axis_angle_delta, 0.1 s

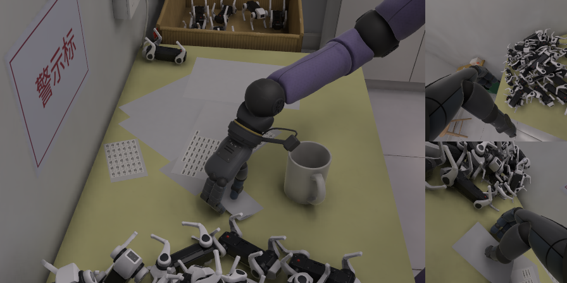R 454 -423 16, 3 0 -100, 100 6 3, 28, tips 16 19 105, 26 62 107, 7 62 107. L 477 -7 341, 0 0 -100, -100 0 0, 83, tips 17 11 104, 26 -92 107, 7 -92 107. Camera 914 69 716, -50 -58 -64, -77 64 2

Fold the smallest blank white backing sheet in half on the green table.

right position: 0.0 0.0 -0.1; rotation: 0.10 0.09 0.99 0.5; gripper: 2.8; thumb: 0.0 -0.1 0.0; index: 0.0 0.0 0.0; middle: 0.0 0.0 0.0
left position: 0.0 0.0 0.0; rotation: -0.87 -0.49 0.05 0.1
